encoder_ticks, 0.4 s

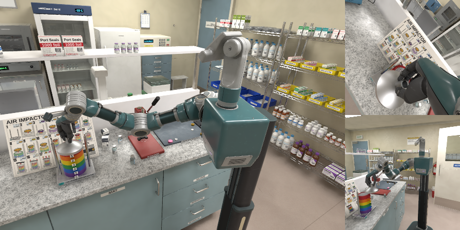R joints 62 16 -30 78 5 -111 56, 684 -186 278, -2 1 -100, 71 -70 -2, 15, tips 15 32 124, 22 61 125, 4 64 126, -12 57 122, -28 59 109. Torso joints 836. Base. Camera 371 620 789, -17 -88 -45, -99 16 5
2758,2227,1708,2930,2107,784,2689,15,15,32,124,22,61,125,4,64,126,-12,57,122,-28,59,109,836,0,0,2048

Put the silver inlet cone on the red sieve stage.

2767,2276,1740,2837,2122,888,2635,0,16,51,118,20,51,121,5,54,122,-12,57,122,-28,59,109,836,0,0,2048
